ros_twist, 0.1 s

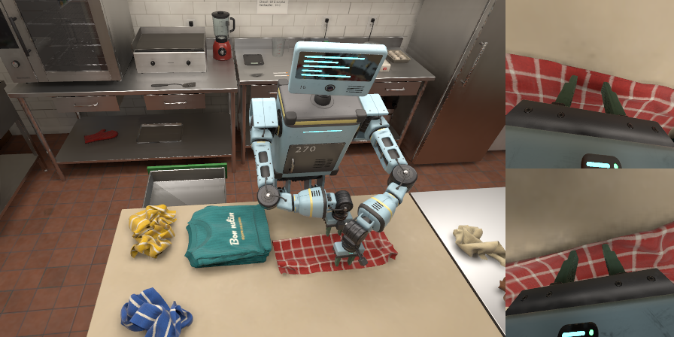R 374 53 856, 2 1 -100, -1 100 1, 46. L 526 46 855, 1 0 -100, 1 -100 0, 46. Base. Camera 1179 -444 2004, -74 10 -67, 11 99 3

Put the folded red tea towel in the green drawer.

right_twist: {linear: {x: 0.004, y: 0.001, z: -0.009}, angular: {x: 0.00, y: 0.00, z: 0.00}}
right_gripper: {position: 0.046}
left_twist: {linear: {x: 0.001, y: 0.005, z: -0.005}, angular: {x: 0.00, y: 0.00, z: 0.00}}
left_gripper: {position: 0.046}
cmd_vel: {linear: {x: 0.000, y: 0.000}, angular: {z: 0.00}}
